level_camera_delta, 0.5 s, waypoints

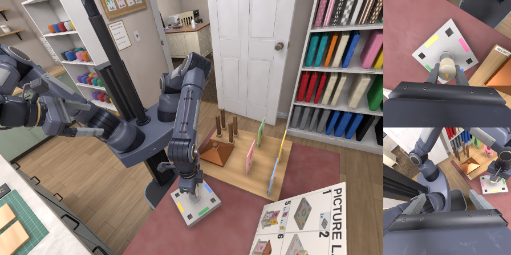R -364 262 426, 46 66 59, 54 31 -78, 110. L -97 586 341, 0 100 1, 21 -1 98, 37. Base. Camera 663, -12 63 77, 98 18 0

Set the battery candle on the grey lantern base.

R500500500500500500500 L497516500500500500463 B500500500
